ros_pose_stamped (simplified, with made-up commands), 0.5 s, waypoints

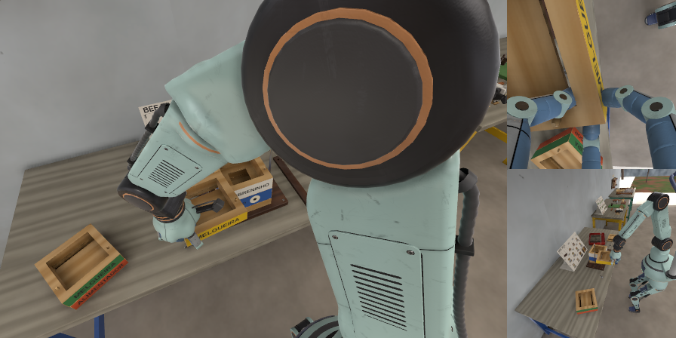R 366 146 972, 11 -10 -99, -67 72 -15, 22, tips 0 -20 147, 16 9 145, -16 9 144. Base. Camera 40 167 1521, 57 -37 -74, -54 -84 0
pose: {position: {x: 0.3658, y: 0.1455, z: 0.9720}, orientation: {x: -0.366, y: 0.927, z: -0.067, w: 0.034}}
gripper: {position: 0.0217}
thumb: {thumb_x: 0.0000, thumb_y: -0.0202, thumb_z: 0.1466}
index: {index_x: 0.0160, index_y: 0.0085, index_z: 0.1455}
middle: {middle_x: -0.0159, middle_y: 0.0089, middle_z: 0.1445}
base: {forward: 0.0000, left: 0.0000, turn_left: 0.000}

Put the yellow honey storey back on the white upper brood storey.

pose: {position: {x: 0.3800, y: 0.0121, z: 0.9829}, orientation: {x: -0.318, y: 0.945, z: -0.075, w: 0.028}}
gripper: {position: 0.0069}
thumb: {thumb_x: 0.0000, thumb_y: 0.0086, thumb_z: 0.1288}
index: {index_x: -0.0157, index_y: -0.0104, index_z: 0.1217}
middle: {middle_x: 0.0121, middle_y: -0.0080, middle_z: 0.1245}
base: {forward: 0.0002, left: 0.0000, turn_left: 0.000}
